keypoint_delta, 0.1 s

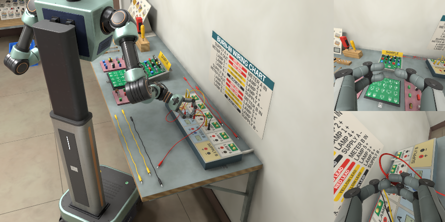R 145 1034 1402, 87 38 -32, -50 63 -60, 0, tips 0 -6 129, 12 7 130, -12 -2 128. L -391 874 1939, 82 33 46, 49 0 -87, 18, tips 0 18 130, 12 -17 130, -12 -17 130. Base. Camera 1197, 0 59 81, 100 0 0

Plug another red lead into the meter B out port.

R506537483501496500502496500t500514489i500486491m500493495 L500500500503500496499500504t500501499i500500500m500500500 B500500500
